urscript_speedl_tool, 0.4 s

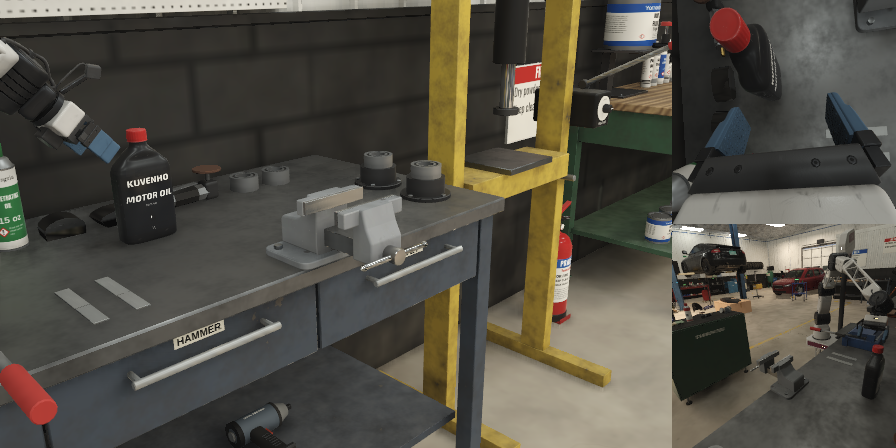R -445 244 1177, 47 73 49, 72 0 -69, 94. Camera 460, -1 32 95, 100 2 0

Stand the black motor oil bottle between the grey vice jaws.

speedl(in_tool([-0.014, -0.085, 0.017, -0.02, 0.08, 0.00]), a=5)
rq_move(0)
